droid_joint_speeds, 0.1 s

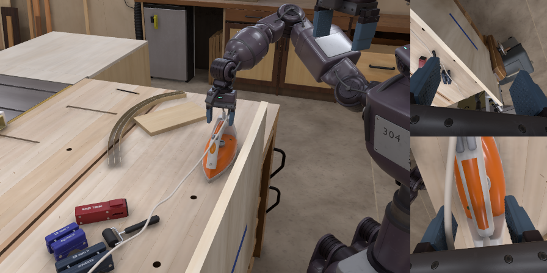R joints 49 118 -45 118 -66 63 -30, 491 -479 159, 10 11 -99, 75 -66 0, 65. L joints 158 46 -92 77 -39 106 -113, 501 -6 562, 0 0 -100, 0 100 0, 94. Torso joints 186. Camera 1069 523 754, -40 -77 -50, -89 46 1

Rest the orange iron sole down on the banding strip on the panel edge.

[-0.14, -0.18, -0.09, -0.05, -0.20, -0.18, 0.03, 0.31, -0.01, -0.07, -0.01, -0.07, -0.01, 0.01, -0.02, 0.00, -0.001]
